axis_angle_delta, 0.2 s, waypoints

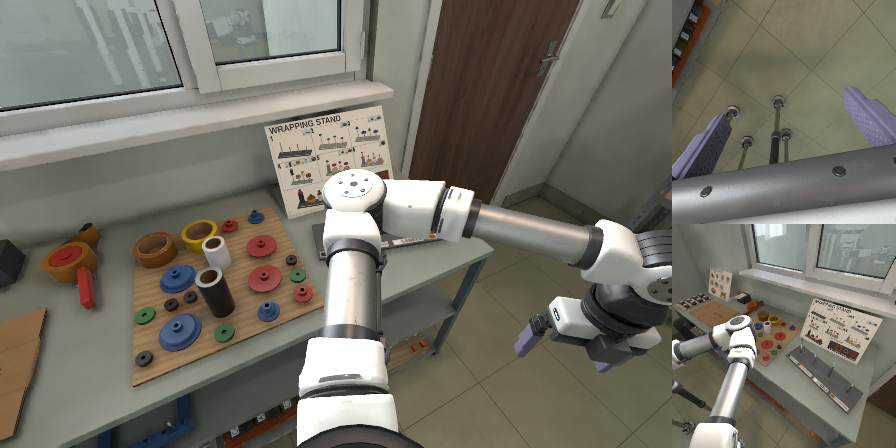R 530 -299 178, 0 0 -100, 0 -100 0, 110. Base. Camera 252 17 658, 72 15 -67, 20 -98 0

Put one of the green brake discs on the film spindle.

gripper: 7.0
